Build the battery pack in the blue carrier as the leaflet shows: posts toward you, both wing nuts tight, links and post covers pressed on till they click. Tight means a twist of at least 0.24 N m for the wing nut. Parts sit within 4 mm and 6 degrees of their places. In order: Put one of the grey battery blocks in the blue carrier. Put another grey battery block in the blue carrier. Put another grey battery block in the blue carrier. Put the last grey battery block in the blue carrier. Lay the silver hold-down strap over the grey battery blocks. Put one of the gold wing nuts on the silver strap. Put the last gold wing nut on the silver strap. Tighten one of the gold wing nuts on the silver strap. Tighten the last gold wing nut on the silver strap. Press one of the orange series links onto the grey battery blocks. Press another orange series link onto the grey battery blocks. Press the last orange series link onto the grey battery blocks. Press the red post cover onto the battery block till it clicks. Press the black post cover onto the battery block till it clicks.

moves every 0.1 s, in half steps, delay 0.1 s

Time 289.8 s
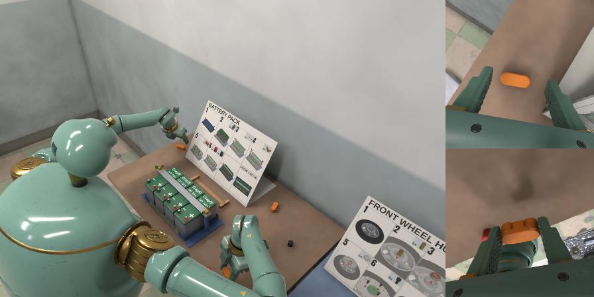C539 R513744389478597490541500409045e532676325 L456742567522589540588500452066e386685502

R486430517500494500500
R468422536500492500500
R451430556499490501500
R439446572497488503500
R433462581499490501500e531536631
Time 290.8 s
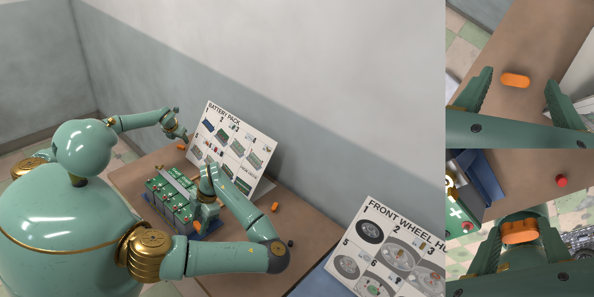C539 R486723422478597485555499416045e540687371 L456742567522589540588500452066e386685502

R429492585501492501500
R428492586501492501500
R428494586501492501500
R429498585501494501500
R433502581501494501500
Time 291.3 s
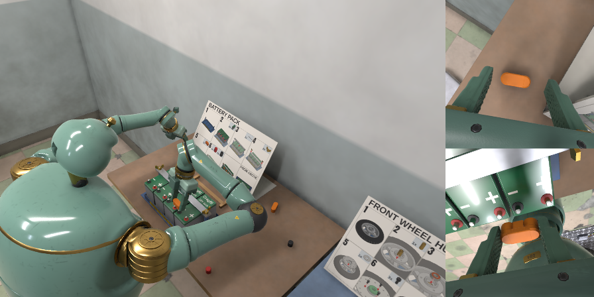C539 R467721446479596483561499421045e528688403 L456742567522589540588500452066e386685502

R445512567501494501500
R459518550
R477514528504498501500
hold
hold
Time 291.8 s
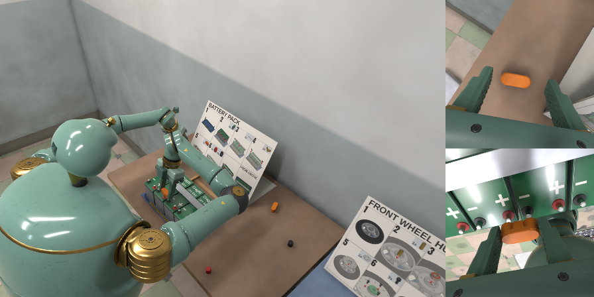C539 R456724460479596482564500423045e516687418 L456742567522589540588500452066e386685502

hold
hold
hold
R500508500499500501500 L499526501500498500500
R500516500 L499552501
R500522500 L499558501500498500500
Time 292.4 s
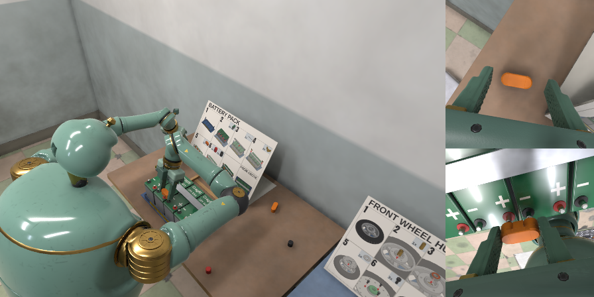C539 R456726460478596482564500423045e516689418 L456748567521589540588500453066e388688501

R501520499 L497544500
R500520497 L500524497
R499518499
R499512499
L499500501500500500460
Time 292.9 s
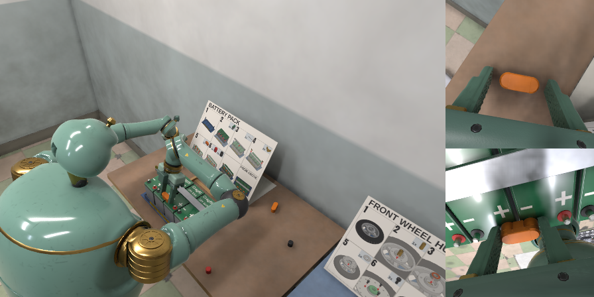C539 R456730459478596482564500423045e516691417 L456754567521589541589500454066e390691499

L499500501500500500460
L500498500500500500460
L500498500500500500490
L500496500500500500490
L500480500500500500490
L500460500
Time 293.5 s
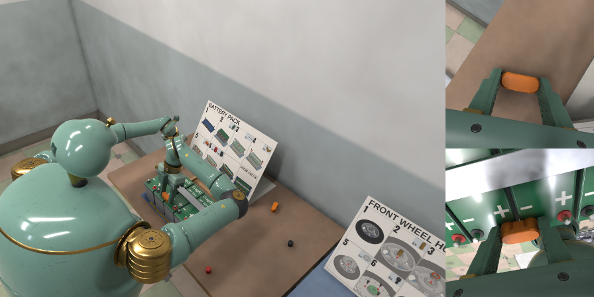C539 R456730459478596482564500423045e516691417 L456753567521589541589500454045e389690500

L500450500
L501454499
L500470500
hold
hold
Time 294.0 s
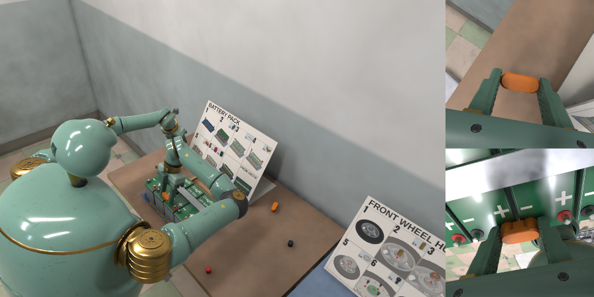C539 R456730459478596482564500423045e516691417 L456743567521589541589500454045e387686501

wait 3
L501500501
hold
hold
L500500500
hold
hold
R500504500
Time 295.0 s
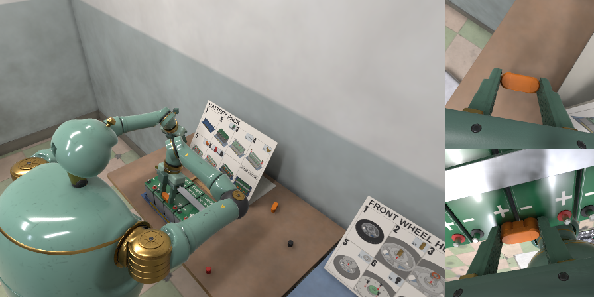C539 R456730459478596482564500423045e516691417 L456743567521589541589500454045e387686501

R500498500
hold
hold
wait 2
R500500500
R500504500500500500514
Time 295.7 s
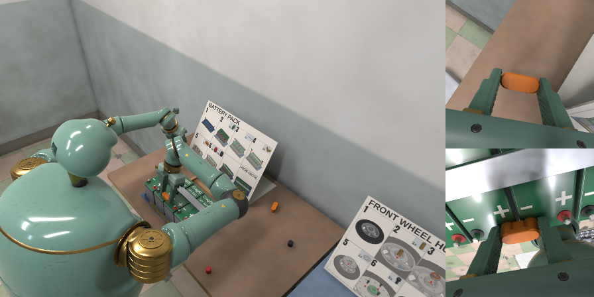C539 R456730459478596482564500423045e516691417 L456743567521589541589500454045e387686501

R500504500500500500509
hold
hold
R499494499 L500494494
R500466497 L498474474500504500500
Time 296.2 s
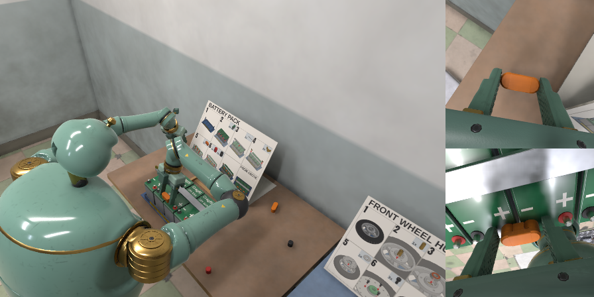C539 R456731460478596482564500423054e516691417 L456743567521589541589500454045e387686501

R504442499500498500486e501470504 L492452452500508500500
R530458502504496496500 L487446426500510500500
R561484505509496495500 L486450405497510500500
R585502507513494493500 L488458395499510501500
R599504510514492492500 L488462395499510501500
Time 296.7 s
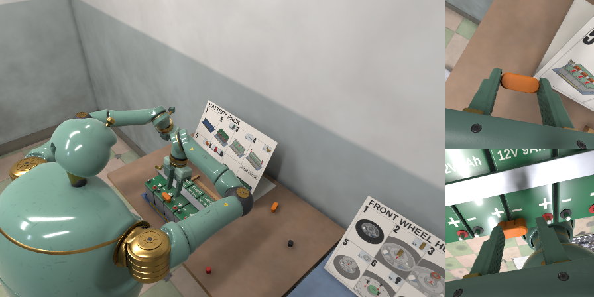C539 R468722461482598487567503426040e521684413 L454731547525588540584500446045e370677506

R603502509516492490500 L487462394499510501500
R604502511514492489500 L484464394496510501500
R606502512514492489500 L485466392497510503500
R606502512514492489500 L485466392499510501500
R604502511514492489500 L485466392499510501500
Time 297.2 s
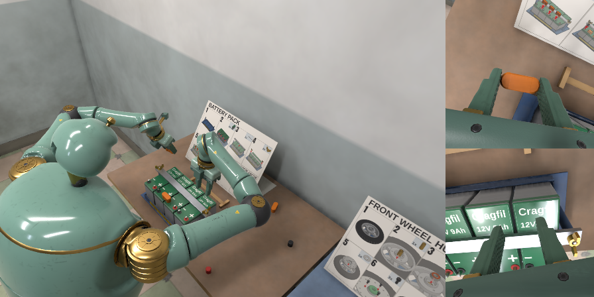C539 R494723463491600498572505431040e530680402 L450722521528589537580500440045e363672506

R604502511516490488500 L485466392499510501500
R604502511516490488500 L487466394499512501500
R604502511514492489500 L487468391499512501500
R604502511513492488500 L488474389499512501500
R606504512514492486500 L487484391499512501500
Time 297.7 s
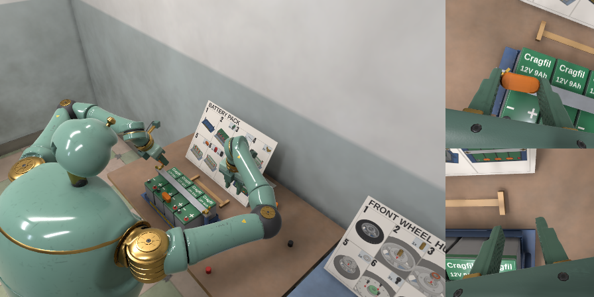C539 R523724465501599511578506438040e536677391 L447713493531589534573500432045e363665506

R604506513514492486500 L486508399499512501500
R604508511514492486500 L489532413499512501500
R603516512514492486500 L494552448499510501500
R600524512516492485500 L498556480
R586542512517490483500 L499536496499502499500
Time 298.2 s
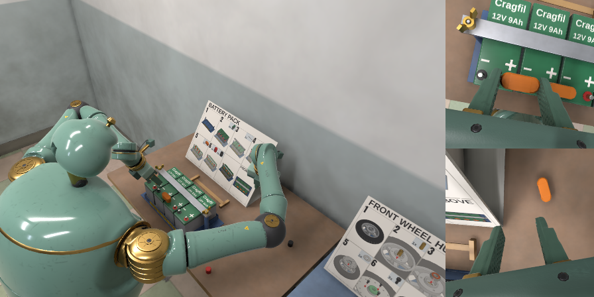C539 R552727468512597523584503445040e538679384 L444720472533589531566501425045e373665505

R568558507516490485500
R540564504512494489500
R511558503507498493500
R497536503
L497500500
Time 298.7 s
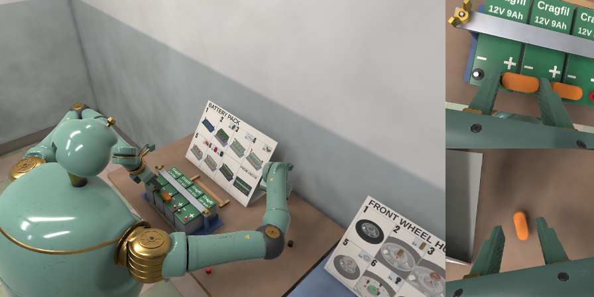C539 R564741469520592533587499451040e538687381 L444723472534589530566500425045e373669505

hold
hold
R500528500 L500508500
R500554500500498500500 L499516499499500501500
R500558500 L499520499
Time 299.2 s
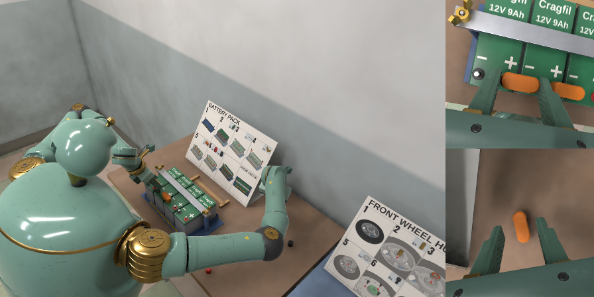C539 R564746469520592533587499451040e537689381 L444725472534589530566500425045e373669505

R500544500 L499522499
R499524499 L499522499
R499506499 L500518500
L500512500
R500500500500500500460
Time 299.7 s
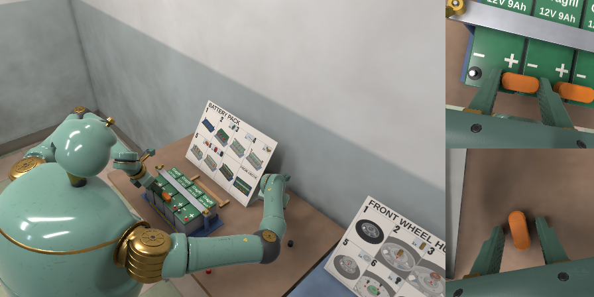C539 R564753469520592533588498452040e536694382 L444729472534589530566500425045e373672505

hold
hold
hold
R501496501
R501480501
R500462500
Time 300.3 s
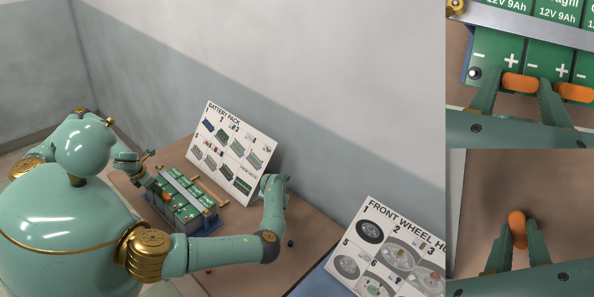C539 R564753469520592533588498452018e536694382 L444729472534589530566500425045e373672505

R500452500
R501452499
R500470500
hold
hold
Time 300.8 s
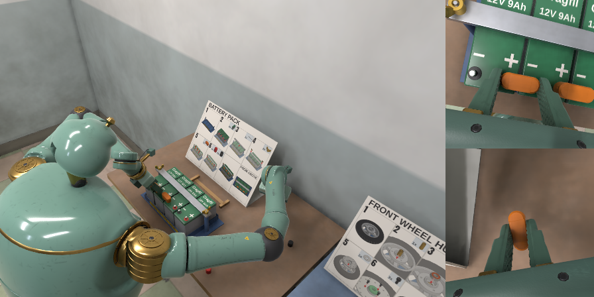C539 R564743469520592533587499452018e537689381 L444729472534589530566500425045e373672505

hold
hold
hold
R501500501
R503502500
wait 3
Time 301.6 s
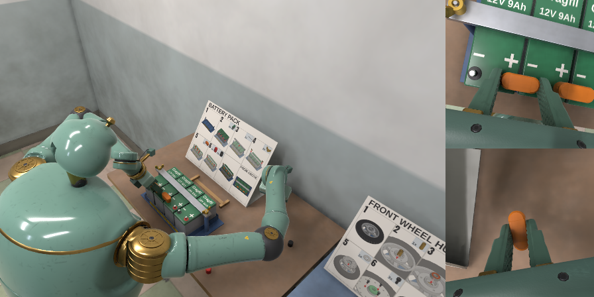C539 R565743469520592533587499452018e537689381 L444729472534589530566500425045e373672505

L500504500
L500498500
hold
hold
L500500500
L500502500500500500515
